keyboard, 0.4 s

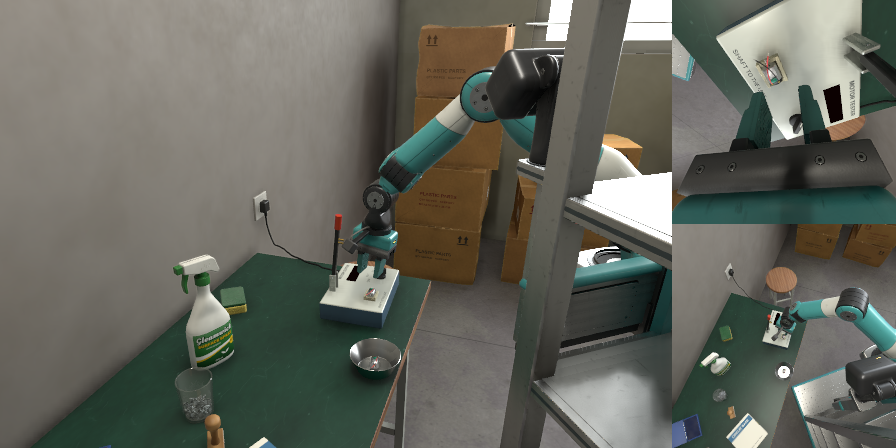R 76 541 1013, -11 99 3, -87 -11 48, 31. Camera 1355, 0 39 92, 100 1 0

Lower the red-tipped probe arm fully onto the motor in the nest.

> a8 r49 w16 k2 e24 j16 z4
